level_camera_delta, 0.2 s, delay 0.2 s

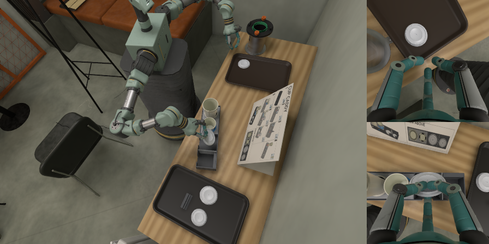R -30 966 403, 63 77 -10, -50 30 -81, 2, tips 0 -9 144, 7 2 143, -10 5 145. L 192 1020 1068, 16 86 -49, -43 -39 -82, 20, tips 0 18 147, 16 -9 147, -16 -9 146. Base. Camera 1130, -13 89 44, 99 15 0

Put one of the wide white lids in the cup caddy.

R498532496500500500498t500505497i493499497m511493494 L500500500500500500501t500500499i500500500m500500500 B500500500
